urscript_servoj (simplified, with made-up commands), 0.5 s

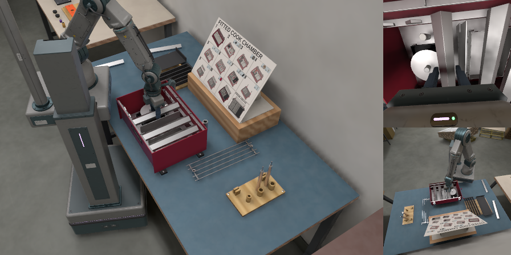R joints 129 30 11 128 -15 23 -38, -133 -336 111, -1 0 -100, -92 -38 1, 41. Torso joints 542. Base. Camera -1284 -351 1252, 67 -9 -74, -13 -99 0
servoj([2.2494, 0.5216, 0.1874, 2.2422, -0.2650, 0.3957, -0.6642])
rq_move(160)
set_torso([0.542])
set_base([0.000, 0.000, 0.0000])

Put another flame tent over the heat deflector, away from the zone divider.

servoj([2.2908, 0.3468, 0.2580, 2.2395, -0.1771, 0.5703, -0.7200])
rq_move(125)
set_base([0.000, 0.000, -0.0004])
